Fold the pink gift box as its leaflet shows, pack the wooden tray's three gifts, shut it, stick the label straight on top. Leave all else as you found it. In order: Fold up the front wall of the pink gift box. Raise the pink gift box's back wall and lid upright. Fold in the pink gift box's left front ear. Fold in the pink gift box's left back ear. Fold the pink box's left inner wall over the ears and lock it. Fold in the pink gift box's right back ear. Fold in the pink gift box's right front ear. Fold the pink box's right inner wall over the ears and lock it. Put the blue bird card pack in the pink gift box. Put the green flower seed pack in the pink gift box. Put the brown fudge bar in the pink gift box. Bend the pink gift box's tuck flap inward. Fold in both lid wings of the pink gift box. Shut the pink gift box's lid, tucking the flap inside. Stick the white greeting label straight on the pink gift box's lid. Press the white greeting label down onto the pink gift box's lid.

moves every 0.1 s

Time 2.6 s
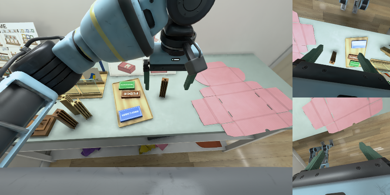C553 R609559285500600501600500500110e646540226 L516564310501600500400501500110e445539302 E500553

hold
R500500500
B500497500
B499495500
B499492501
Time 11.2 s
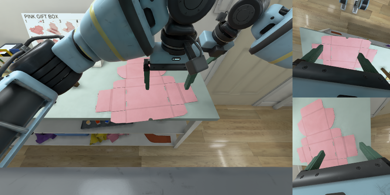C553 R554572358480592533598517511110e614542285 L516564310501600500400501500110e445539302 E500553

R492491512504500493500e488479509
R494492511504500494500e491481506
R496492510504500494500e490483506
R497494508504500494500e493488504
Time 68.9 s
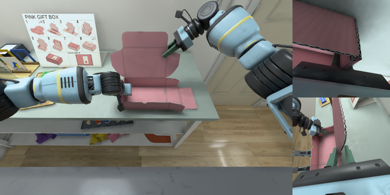C553 R522574375429570498501504600023e579544301 L470617348501586551400501501009e398555292 E500553

R526476503
R530476501499502500500
R531481500497505500478
R530498499492512500500e525498494
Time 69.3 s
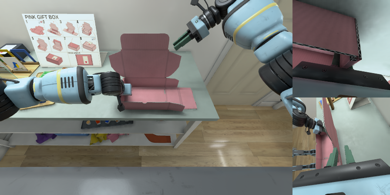C553 R535565375429570500507507600015e584539300 L470617348501586551400501501009e398555292 E500553

R530516498486519500500
R532532497481525501500
R534539496479529501500
R531541496478531501500
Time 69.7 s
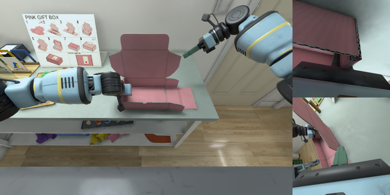C553 R549579374429570508543534584000e598546295 L470618348501586551400501501009e398556292 E500553

R525541496477531502500
R514541496477531503500e520515487
R504541497477531504500
R495541498477531506500
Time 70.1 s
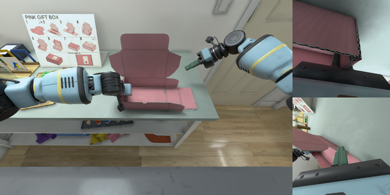C553 R554596372431570517570559540000e608553289 L470618348501586551400501501009e398555292 E500553

R489541499478530506500
R484534499482525505500
R481527498487518504500
R477517498493510502500e495504502
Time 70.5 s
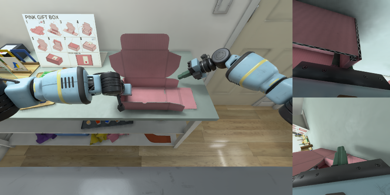C553 R547610371432570523572570501000e608560287 L470618348501586551400501501009e398555292 E500553

R476509498
R484503499
R495502500
hold
hold
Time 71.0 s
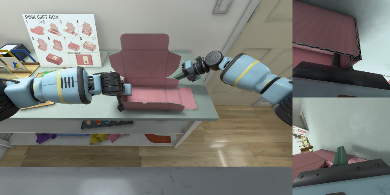C553 R541611371432570523572569499000e606560288 L470618348501586551400501501009e398555292 E500553

hold
R500500500
R501499495
R503497485499500500500
R504497479
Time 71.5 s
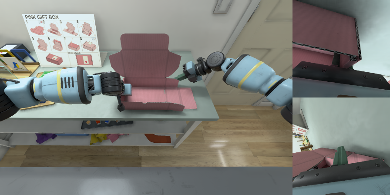C553 R542610367433570522572569499000e609560286 L470618348501586551400501501009e398555292 E500553

R503498480
R499499479
R494498474
R488498472500501500500e516492488
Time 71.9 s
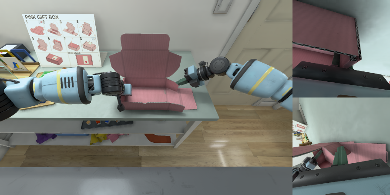C553 R541610357433570523572569499000e616559281 L470618348502586551400501502009e398555292 E500553

R481499474501502500500
R474499480503503500500
R468500487504504500500
R467500497505505500500
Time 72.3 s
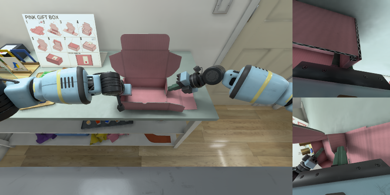C553 R529609350434569530572569498000e618556280 L470618348502586551400501502009e398555292 E500553

R468500505506505500500
R472500510505504500500e483496515
R479500513503503500500
R486501515502502500500
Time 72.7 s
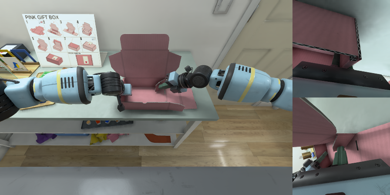C553 R519609354436567538572569499000e612555285 L470618348502586551400501501009e398555292 E500553

R489502517
R492501515501501500500
R496501508
R503500497500500500500
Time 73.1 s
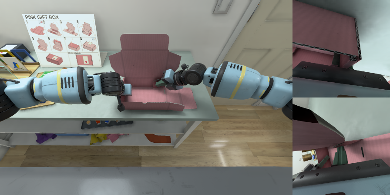C553 R516610359436567539572569499000e607556289 L470618348502586551400501501009e398555292 E500553

R511499487499499500500
R522499480497497500500
R533500478495496500500
R541500479494495500500
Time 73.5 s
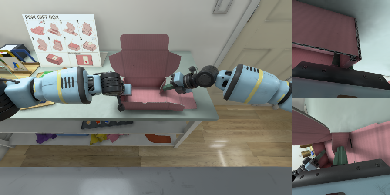C553 R527609350435569533572569498000e615555283 L470618348501586551400501501009e398555292 E500553

R545500479495495499500e529495474
R542500477495495496500e525490477
R536500474493495490500
R528500472492494486500
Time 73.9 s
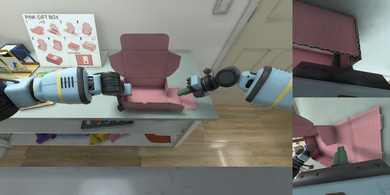C553 R543609340440577522579562498000e626552273 L470617348501586551400501501009e398555292 E500553

R523499472491494485500
R520500469491495485500
R517500464492495486500
R512500461495496490500
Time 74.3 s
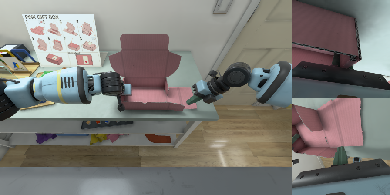C553 R551609325456589508589545498000e629546269 L470617348501586551400501501009e398555292 E500553

R503501460497498495500e511493485
R497501466
R493501479
R488502492
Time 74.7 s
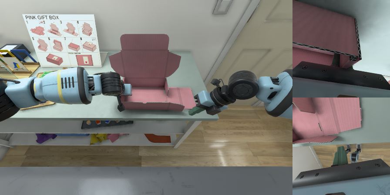C553 R550610313458590506591542498000e633545264 L470618348501586551400501501009e398556292 E500553

R480502502500500500500
R477502507
R480502509
R489502511
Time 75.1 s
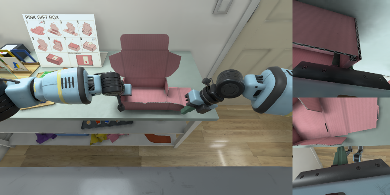C553 R541610316458590506591542498000e628546271 L470618348501586551400501501009e398556292 E500553

R497501516
R502501519
R503501520
R500501523e491497511
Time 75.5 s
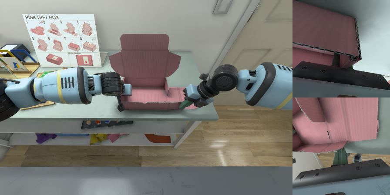C553 R542611324458590506591542498000e625547274 L470618348501586551400501501009e398556292 E500553

R494501529
R486501530
R478501527
R474500520
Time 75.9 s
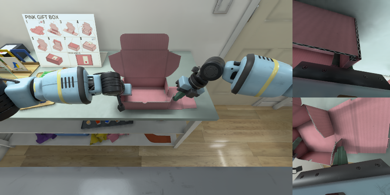C553 R535611335458590506591542498000e617547283 L469617348501586551400501500009e398555292 E500553

R475500512
R476500505
R473500499
R474499494e485498510
